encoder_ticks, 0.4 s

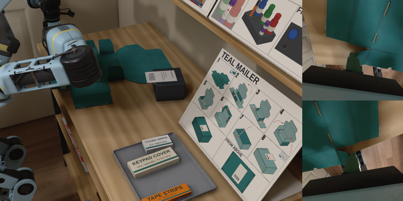R joints 141 38 -99 136 -78 82 -73, 348 -131 870, -1 -1 -100, -21 -98 1, 0. L joints 136 52 -97 126 -82 88 -118, 420 209 869, 1 0 -100, -21 -98 -1, 0. Torso joints 303. Base. Camera 107 -1347 1667, 37 72 -59, 89 -45 0
3656,2485,920,3591,1155,2982,1219,0,3600,2637,946,3486,1110,3049,707,0,303,0,0,2048

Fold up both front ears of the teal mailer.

3667,2407,939,3535,1183,2978,1241,0,3608,2570,967,3486,1138,3049,773,0,306,0,0,2048
